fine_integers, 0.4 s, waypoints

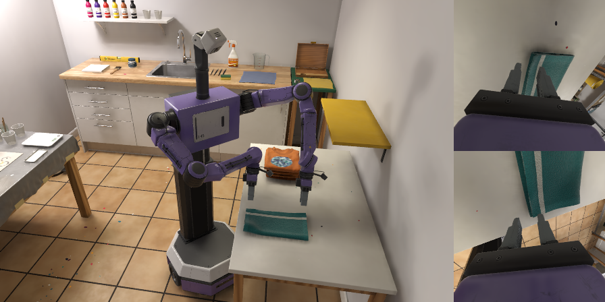R 349 91 76, 27 -23 -94, 71 -62 35, 34. L 518 286 75, 27 -23 -94, 71 -61 35, 34. Base. Camera 1299 -655 1094, -72 45 -53, 53 85 0
34901,9054,7588,25545,11617,2122,3448,51819,28578,7482,25518,11626,2140,3384,0,0,0

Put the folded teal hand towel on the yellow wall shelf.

34775,9179,8167,25907,11785,1876,3448,51539,28818,8083,25887,11791,1927,3381,-18,0,0
